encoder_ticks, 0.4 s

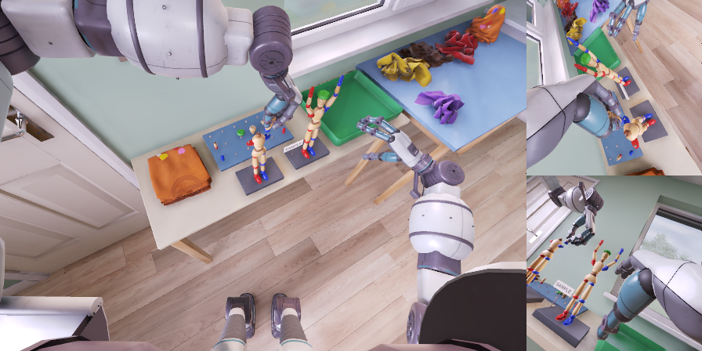R joints 9 21 21 88 116 -70 -89, 591 -353 895, 56 66 -50, 33 38 87, 119, tips 21 -14 152, 30 130 154, 6 130 154. L joints 100 30 -99 114 68 -73 29, 563 -18 1021, -7 40 -91, -55 75 37, 3, tips 23 -47 152, 34 -71 154, 9 -71 153. Torso joints 547. Base. Camera 122 0 1507, 47 0 -88, 1 -100 0
2153,2282,2289,3054,3372,1254,1039,119,21,-14,152,30,130,154,6,130,154,3188,2390,918,3344,2827,1221,2378,3,23,-47,152,34,-71,154,9,-71,153,547,0,0,2048

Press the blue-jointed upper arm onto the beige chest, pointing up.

2153,2282,2289,3054,3372,1254,1039,119,21,-14,152,30,130,154,6,130,155,3175,2397,924,3338,2846,1244,2344,0,22,-68,144,32,-60,149,8,-61,148,547,0,0,2048
